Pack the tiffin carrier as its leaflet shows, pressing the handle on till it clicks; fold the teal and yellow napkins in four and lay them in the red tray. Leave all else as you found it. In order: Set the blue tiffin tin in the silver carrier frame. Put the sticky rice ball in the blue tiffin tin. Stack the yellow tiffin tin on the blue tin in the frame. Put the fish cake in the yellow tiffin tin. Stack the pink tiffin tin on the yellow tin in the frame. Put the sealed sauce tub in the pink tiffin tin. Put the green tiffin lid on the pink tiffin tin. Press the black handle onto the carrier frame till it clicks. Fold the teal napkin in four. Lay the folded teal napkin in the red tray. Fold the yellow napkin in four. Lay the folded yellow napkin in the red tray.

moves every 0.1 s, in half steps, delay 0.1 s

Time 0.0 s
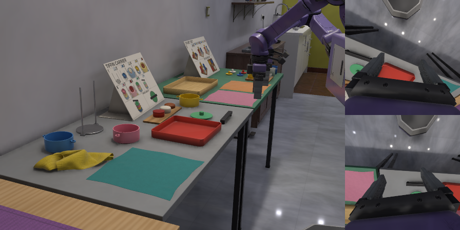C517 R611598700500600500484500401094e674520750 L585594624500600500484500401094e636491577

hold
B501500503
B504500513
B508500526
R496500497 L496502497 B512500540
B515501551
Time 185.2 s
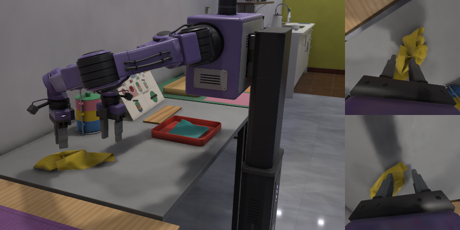C517 R445622570499600500588500452050e491545637 L406620548499600500450499587036e453543482

hold
hold
R502506498 L504506501
R500518500 L504516501
R500532500 L504530503
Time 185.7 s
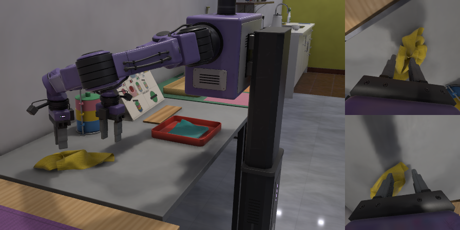C517 R445624570499600500588500452050e491545636 L406621548499600500450500587036e453543482

R500540500 L504538503
R502544498 L506542503
R500544498 L506542503
R500544498e507530485 L507544503
R500544498e507528485 L506542503
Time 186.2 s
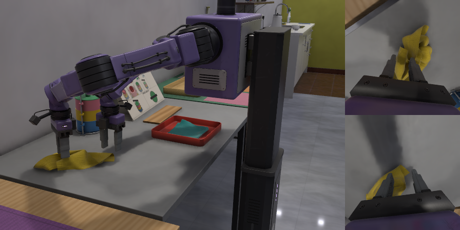C517 R445632570500600500588500452050e492549634 L407630549499600500450500587036e452545484

R500538498e507526487 L506536501
R500528500 L504526501500502500500
L502514500
hold
R500500500
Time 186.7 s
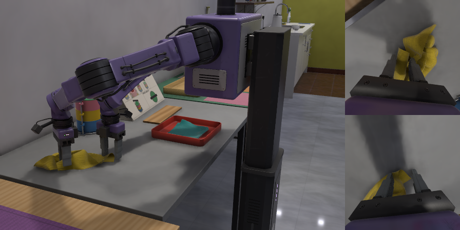C517 R445639570500600500588500452050e493554632 L408636549500600500451500587036e452548486

hold
hold
L500502500500500500491
L500504500500500500490
R502500500 L502504500500500500494
hold
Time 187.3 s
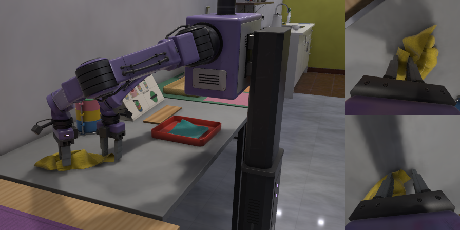C517 R445639570500600500588500452050e493554632 L408637549500600500451500587022e452548486

hold
hold
L500498500500500500494
hold
hold
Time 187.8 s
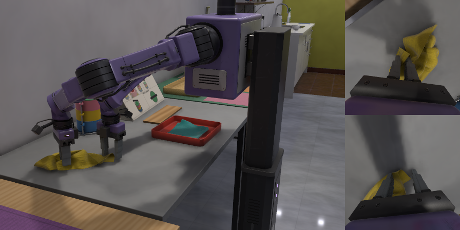C517 R445639570500600500588500452050e493554632 L408637549500600500451500587016e452548486

hold
L500500500500500500494
hold
hold
hold
L500500502500500500496
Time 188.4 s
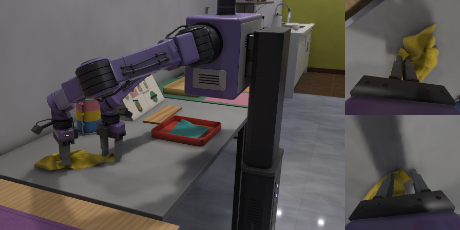C517 R445639570500600500588500452050e493554632 L408637549500600500451500587011e452548486

hold
L500500500500500500504
hold
L500500500500500500495
hold
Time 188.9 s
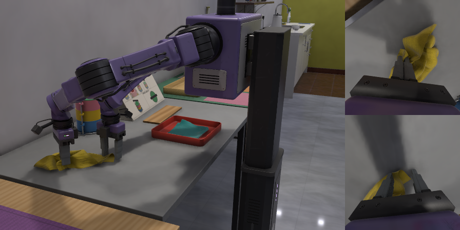C517 R445639570500600500588500452050e493554632 L408637549500600500451500587006e452548486

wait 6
R500500500
R500502500
R500506500
R500506500
R500506500
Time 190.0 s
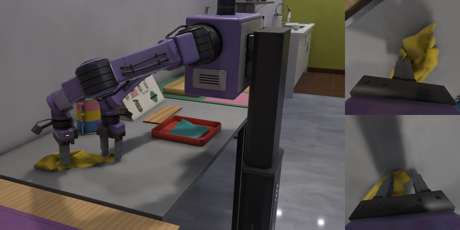C517 R445640570500600500588500452050e493554631 L408637549500600500451500587002e452548486

R500506500
R502508500
R502506500
R500506500500500500495
R500506500
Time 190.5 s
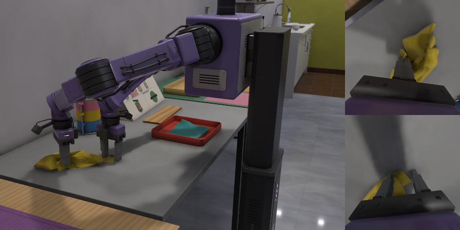C517 R445641570499600500588500452050e494555631 L408637549500600500451500587002e452548486

hold
R502506500500500498500 L500500500
R502506500500500498495
hold
R502504498500500498493
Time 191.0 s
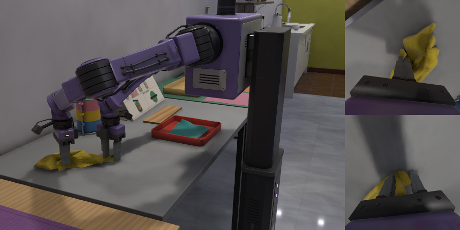C517 R444641570499600500588501452040e494555630 L408637549500600500451500587002e452548486

hold
hold
R502506500
R502506500498500500496
hold
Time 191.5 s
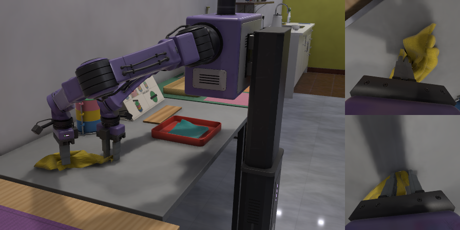C517 R444641570499600501588501452033e494555630 L408637549500600500451500587002e452548486

R502504500
hold
R500506500500500498494
hold
R502504500
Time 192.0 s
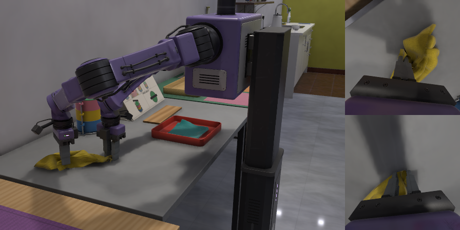C517 R444641570499600500588501452024e494555630 L408637549500600500451500587002e452548486

hold
R502506500498500498495
hold
hold
hold
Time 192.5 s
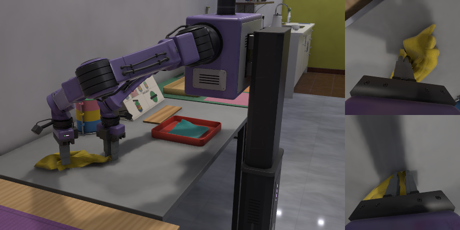C517 R445641570500600500588500452019e494555630 L408637549500600500451500587002e452548486

R500504500500500500494
hold
R502506500
hold
R502506500500500498493
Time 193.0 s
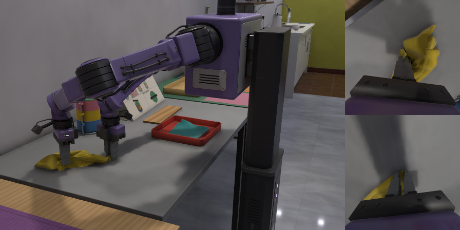C517 R445641570499600500588501453013e494555630 L408637549500600500451500587002e452548486

R500506500500500498493
R500506502500500498504
hold
R500504502500502500495
hold
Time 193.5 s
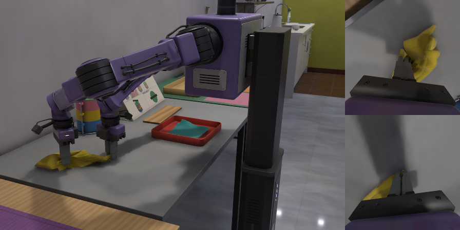C517 R445641570500600500588500453007e494555630 L408637549500600500451500587002e452548486

R500506502
hold
hold
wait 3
R500494502500506500500 L500490500
R502482502500514500500 L500476500
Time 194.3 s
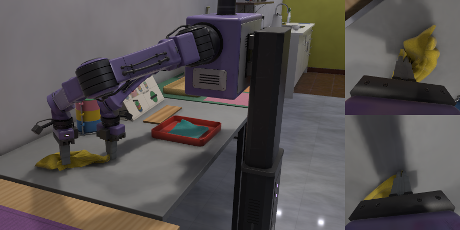C517 R445641570500600500588500452002e494555630 L408637549500600500451500587002e452548486

R502464500500526500500 L500458500e505488487
R502448500500532500500 L500444500e505482485
R502440500498538498500 L500438500500498500500e505480485
R502438502498538498500 L500436500e505478485
R502438502500538500500 L502438500502496500500
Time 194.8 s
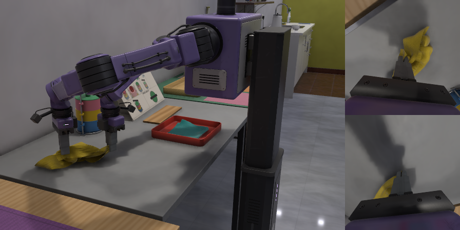C517 R445631570500600500575500433002e492549633 L408626549499600500451499587002e453545483

R502436502502536500500 L502436500504496501500
R501432504504532503500e493456513 L504438499507494503500
R501430506506524503500e496454511 L506436499509492506500
R500430510507514505500e497456514 L508436500511488506500
R497430514511504508500 L508436502513486509500
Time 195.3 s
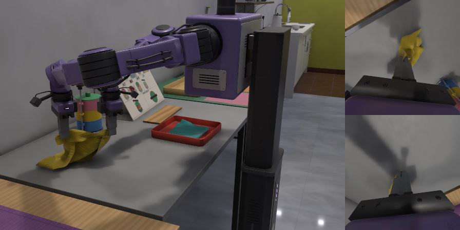C517 R445616571498600502556503417002e490539637 L409611549496600505447494584002e455540478

R497430518513494509500 L508438500513486509500
R496430520517488509500 L508438500515486509500
R496430522516484511500e503450507 L510438500515484509500
R496432522516482511500e504454509 L512438502514482511500
R495432526514480511500e506456513 L514438503512480510500
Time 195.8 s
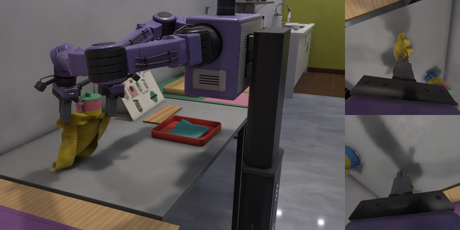C517 R444598575488598513561518423002e491524639 L411595549487598516437479575002e462535469

R495434527514480513500e507456516 L513438505512480512500
R492434531514478513500e510458522 L515440507512478512500
R490434531513476515500e513460529 L517440507512476512500
R489434535513474515500e514464533 L519442508510476512500
R489436535511474514500 L519440508510474514500
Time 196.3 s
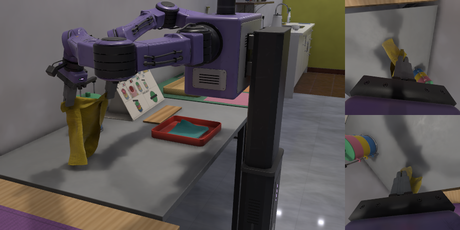C517 R442585581476595519571531436002e492516644 L414583550475595521429468562002e466532465

R489436537511474514500 L520440510510474514500
R489438537511472514500 L520440510510474512500
R491438535511472514500e519476540 L521440508510474512500
R490438533510474512500e519482540 L519442508510476512500
R490448529508478512500e518488536 L515452507508480512500
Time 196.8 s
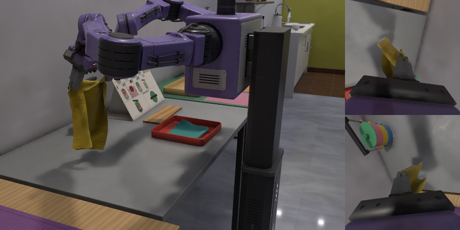C517 R440570589461590521578544456002e496509652 L419569552461589521422455543002e469530462

R492460523506482509500e513492527 L511464504506484509500
R498478512505490505500 L506478503
L502490500
R500500500
hold
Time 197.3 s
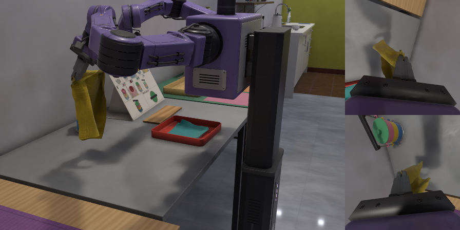C517 R439563593455587520580550465002e499507658 L421563553454587520421450535002e470529462

hold
hold
hold
hold
hold
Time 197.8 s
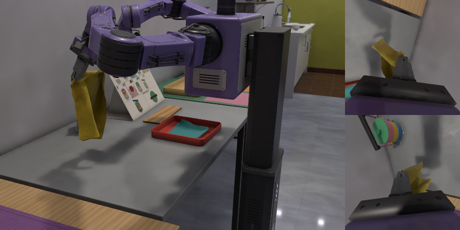C517 R439563593455587520580550465002e499507658 L421563553454587520421450535002e470529462

hold
hold
hold
hold
hold
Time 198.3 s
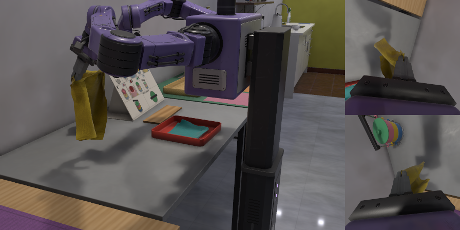C517 R439563593455587520580550465002e499507658 L421563553454587520421450535002e470529462

hold
hold
hold
hold
hold
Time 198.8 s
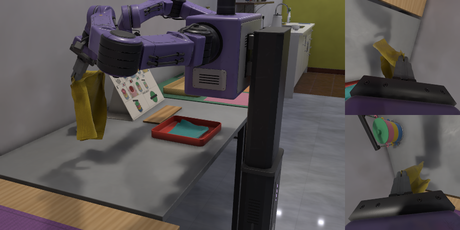C517 R439563593455587520580550465002e499507658 L421563553454587520421450535002e470529462

hold
hold
hold
hold
hold
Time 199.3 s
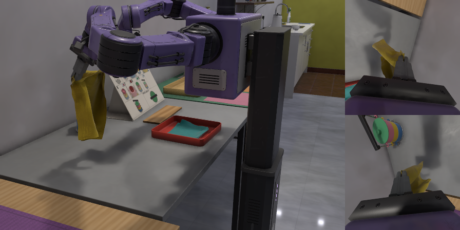C517 R439563593455587520580550465002e499507658 L421563553454587520421450535002e470529462

hold
hold
hold
hold
hold
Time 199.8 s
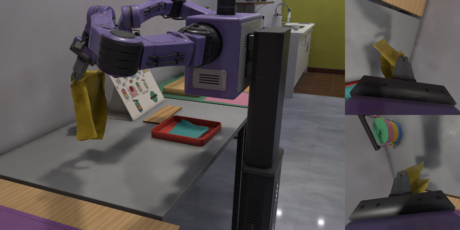C517 R439563593455587520580550465002e499507658 L421563553454587520421450535002e470529462

hold
hold
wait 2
L500500500500498500500
R502498502500500502500 L500502498
R503496505 L499502496
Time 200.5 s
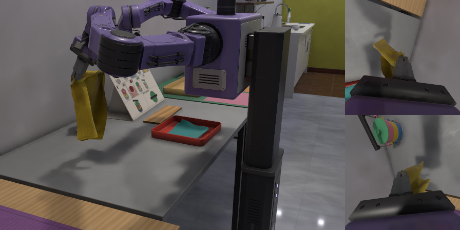C517 R439563593454587520580550465002e499507658 L421563552454587520420450534002e470529462

R503498507 L499500496
R503498507 L497500493
R503500507 L497500493
R504500509 L498500491
R504500509 L498500491
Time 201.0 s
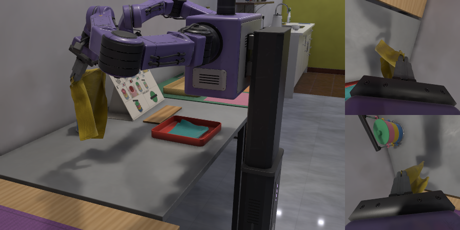C517 R439563595454587520579550465002e500507659 L420563551454587520420450534002e471529461

R500500500 L500500500
hold
hold
hold
hold
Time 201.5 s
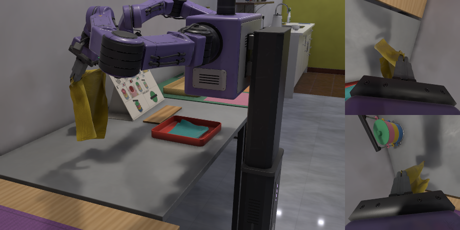C517 R439563595454587520579550465002e500506659 L420563551454587520420450534002e471529461

hold
hold
hold
hold
hold
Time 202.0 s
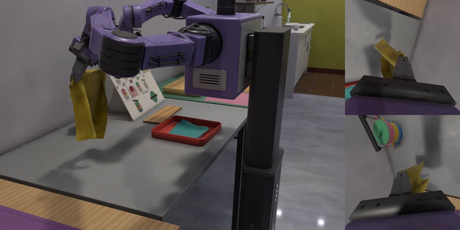C517 R439563595454587520579550465002e500506659 L420563551454587520420450534002e471529461

hold
hold
hold
hold
hold
hold
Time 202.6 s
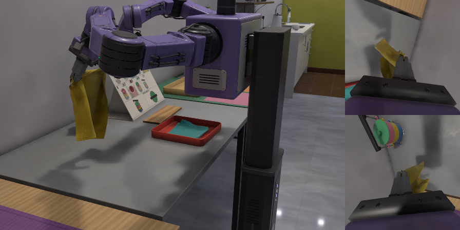C517 R439563594454587520579550465002e500506659 L420563551454587520420450534002e471529461

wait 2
L500498500 B493500500
B480500500
B464500500
B452500500
B444500500
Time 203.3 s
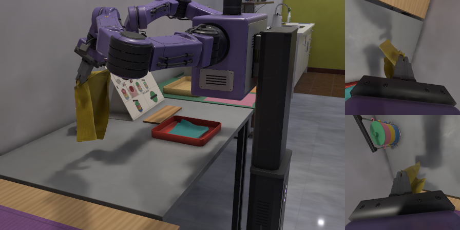C517 R447564591455587520580549465002e507506656 L428564548455587520420451534002e477529458

B442500500
B447500500
R495502503 B458500500
B473500500
B488500499
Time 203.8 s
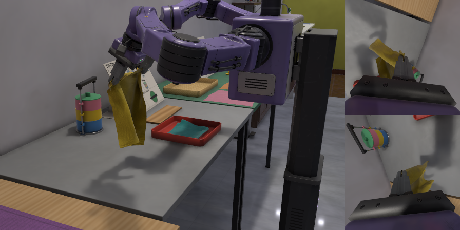C517 R473562580454586520579551465002e532506645 L454562536454586520421449534002e503529448

hold
hold
hold
hold
hold
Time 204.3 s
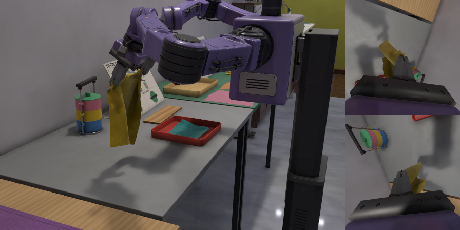C517 R473563580454587520579550465002e535506644 L454563537455587520420450534002e505529447

hold
hold
hold
hold
hold
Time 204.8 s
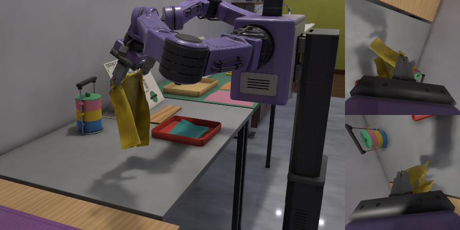C517 R474563580454587520579550465002e535506644 L455563537454587520420450534002e505529447

hold
hold
hold
hold
hold
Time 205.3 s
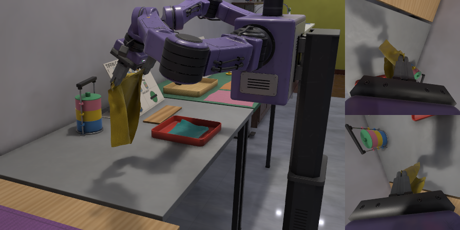C517 R474563580454587520579550465002e535506644 L455563537454587520420450534002e505529446

hold
hold
hold
hold
hold
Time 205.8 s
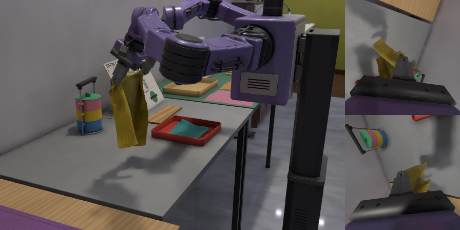C517 R474563580454587520579550465002e535506644 L455563536454587520420450534002e505529446

hold
hold
hold
hold
hold
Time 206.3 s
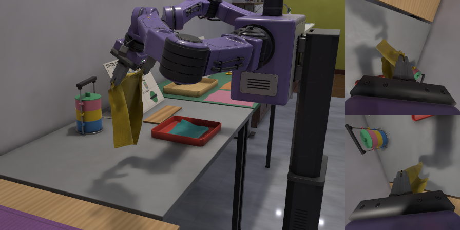C517 R474563580454587520579550465002e535506644 L455563536454587520420450534002e505529447

hold
hold
hold
hold
hold
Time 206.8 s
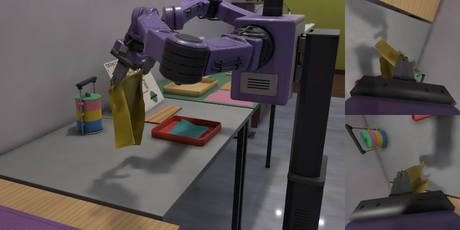C517 R474563580454587520579550465002e535506644 L455563536454587520420450534002e505529447

hold
hold
hold
hold
hold
